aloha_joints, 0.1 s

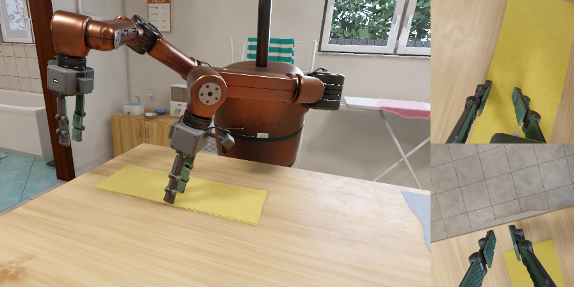R joints 126 53 -116 61 119 -88 114, 771 -363 127, 0 -17 -98, -100 0 0, 30. L joints 106 29 -73 63 105 -81 -33, 758 -58 26, 1 -28 -96, -100 -1 0, 45. Torso joints 229. Camera 1318 233 366, -89 -31 -33, -34 94 4
[1.848, 0.501, -1.276, 1.096, 1.826, -1.410, -0.579, 0.33, 2.207, 0.926, -2.032, 1.072, 2.084, -1.538, 1.991, 0.22, 0.229]

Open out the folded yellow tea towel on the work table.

[1.844, 0.497, -1.276, 1.093, 1.829, -1.410, -0.580, 0.33, 2.206, 0.924, -2.032, 1.068, 2.085, -1.539, 1.989, 0.22, 0.228]
